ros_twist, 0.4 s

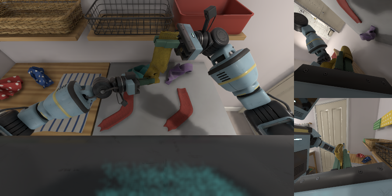R 458 -36 389, -26 95 17, 95 22 22, 4. L 478 -20 199, 34 -93 -17, 86 38 -34, 4. Base. Head 0 56. Camera 127 0 575, 56 0 -83, 0 -100 0

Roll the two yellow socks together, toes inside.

right_twist: {linear: {x: 0.009, y: 0.008, z: -0.032}, angular: {x: -0.02, y: 0.02, z: 0.00}}
right_gripper: {position: 0.000}
left_twist: {linear: {x: 0.000, y: 0.001, z: 0.001}, angular: {x: -0.56, y: 1.52, z: 0.28}}
left_gripper: {position: 0.000}
cmd_vel: {linear: {x: 0.000, y: 0.000}, angular: {z: 0.000}}
head: {pan: 0.00, tilt: 0.00}
